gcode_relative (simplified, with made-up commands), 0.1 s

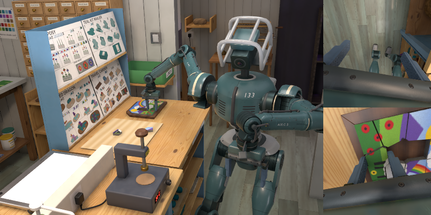R -116 -672 35, 0 0 -100, 30 -95 0, 44. L 537 215 211, 0 0 -100, 0 -100 0, 110. Base. Camera 1457 554 886, -74 -54 -39, -57 82 -5

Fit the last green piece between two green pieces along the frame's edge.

T1 G91 G1 X0.1 Y-0.5 Z-1.1 A0.0 B0.0 C0.0 S54.5
